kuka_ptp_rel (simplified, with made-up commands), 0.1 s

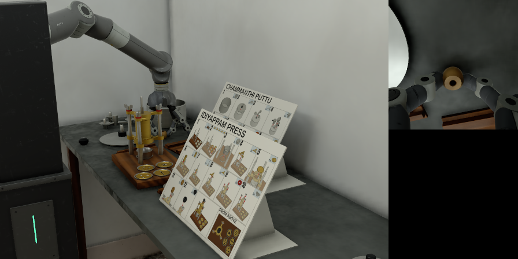R joints 43 77 -37 60 27 66 1, 400 -615 812, 1 0 -100, -19 -98 0, 24, tips 0 -25 175, 30 104 172, 0 22 177, -30 106 172. Torso joints 844. Base. Camera -1524 175 1437, 86 -42 -29, -44 -90 -3

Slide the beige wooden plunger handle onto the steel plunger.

PTP_REL {A1 -0.41, A2 -2.05, A3 -0.19, A4 2.11, A5 -0.49, A6 0.23, A7 -0.71}
GRIP(9.3)
